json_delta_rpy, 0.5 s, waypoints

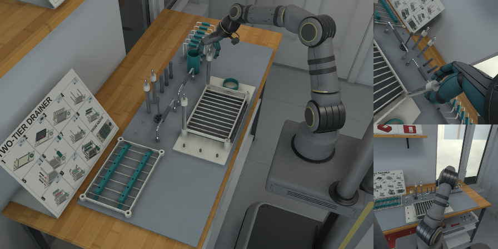R 521 -221 198, -2 -1 -100, 97 25 -3, 31, tips 13 18 104, 20 61 105, 5 61 105. Base. Camera 157 947 1141, 25 -63 -74, -93 -37 0

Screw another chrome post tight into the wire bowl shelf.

{"arm": {"position": {"x": -1.1, "y": -1.8, "z": 2.0}, "rotation": {"roll": 1.2, "pitch": -1.3, "yaw": 58.7}, "grip": 0.28, "thumb": {"thumb_x": 0.0, "thumb_y": 4.0, "thumb_z": 0.0}, "index": {"index_x": 0.0, "index_y": -4.0, "index_z": 0.0}, "middle": {"middle_x": 0.0, "middle_y": -4.0, "middle_z": 0.0}}, "base": {"forward": 0.6, "left": -0.3, "turn_left": 0.0}}
